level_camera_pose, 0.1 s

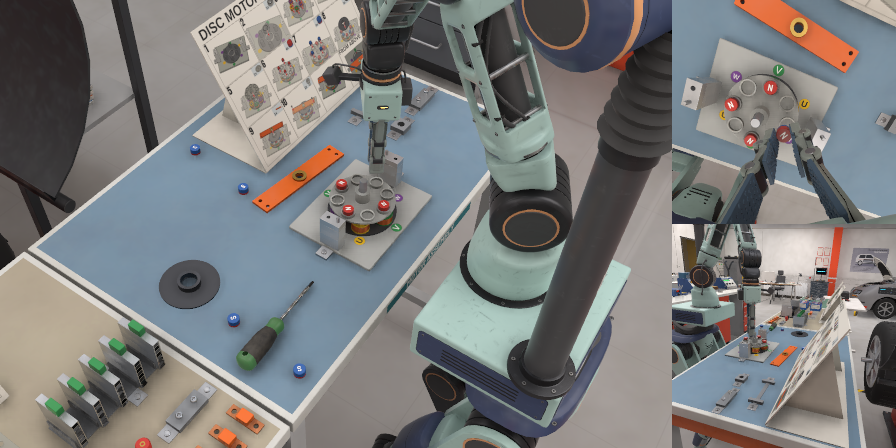R 81 929 991, 0 100 -1, -4 1 100, 18. Base. Camera 1039, 1 75 67, 100 -1 0
R520732498500600499496501600018 B500500500

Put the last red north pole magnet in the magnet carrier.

R521739499500600500497500600011
